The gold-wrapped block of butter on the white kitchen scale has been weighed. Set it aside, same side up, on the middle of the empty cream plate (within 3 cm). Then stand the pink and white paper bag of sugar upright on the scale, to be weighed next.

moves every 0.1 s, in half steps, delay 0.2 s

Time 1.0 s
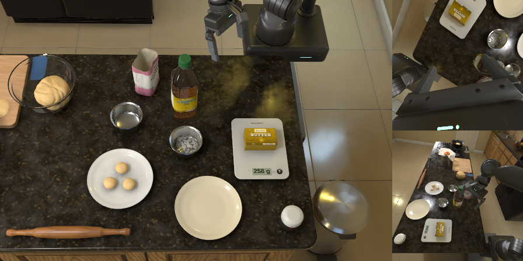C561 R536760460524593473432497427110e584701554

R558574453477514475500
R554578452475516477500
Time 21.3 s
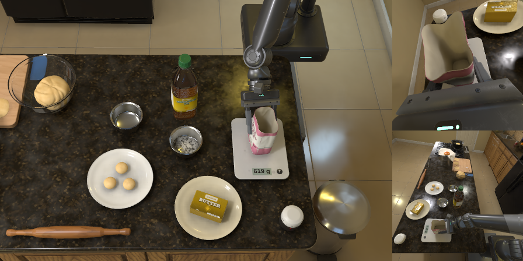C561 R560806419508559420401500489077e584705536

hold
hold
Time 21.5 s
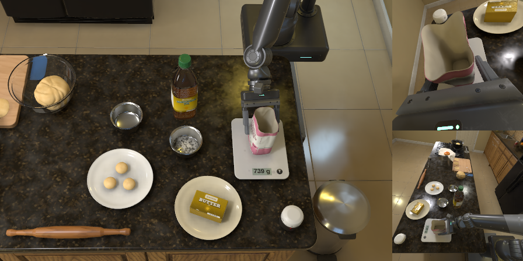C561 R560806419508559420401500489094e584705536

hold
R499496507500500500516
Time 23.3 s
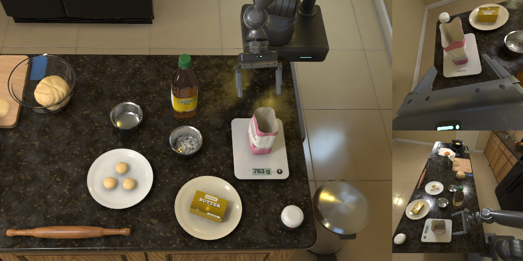C561 R558789442508559420401500490110e589701566

hold
hold
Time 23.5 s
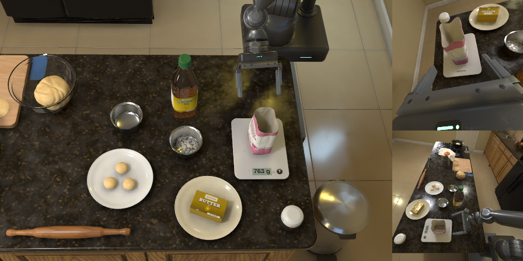C561 R558789442508559420401500489110e589701566

hold
hold
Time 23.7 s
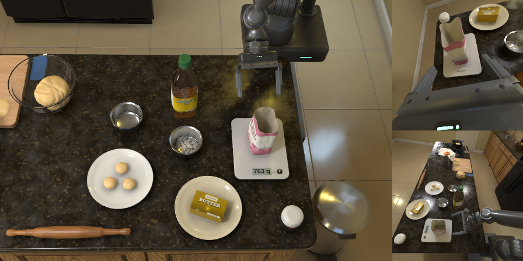C561 R558789442508559420401500489110e589701566

done
